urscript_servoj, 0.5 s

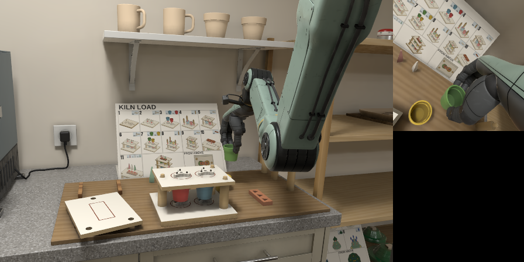R joints 75 21 95 9 -80 -13, 290 -590 155, 0 -1 -100, 49 -87 1, 48, tips 19 21 149, 31 89 150, 8 88 150, -14 52 68. Torso joints 825. Base. Camera 176 490 426, 21 -96 -20, -97 -22 4
servoj([1.3066, 0.3741, 1.6594, 0.1486, -1.3915, -0.2291])
rq_move(148)
set_thumb([0.019, 0.021, 0.149])
set_index([0.031, 0.089, 0.150])
set_middle([0.008, 0.088, 0.150])
set_ring([-0.014, 0.052, 0.068])
set_torso([0.825])
set_base([0.000, 0.000, 0.0000])

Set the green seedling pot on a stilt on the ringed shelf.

servoj([1.1798, 0.2064, 2.0175, 0.0828, -1.5826, -0.0999])
rq_move(181)
set_thumb([0.021, 0.033, 0.146])
set_index([0.031, 0.082, 0.149])
set_middle([0.008, 0.082, 0.148])
set_ring([-0.014, 0.051, 0.068])
set_base([0.000, 0.000, -0.0005])
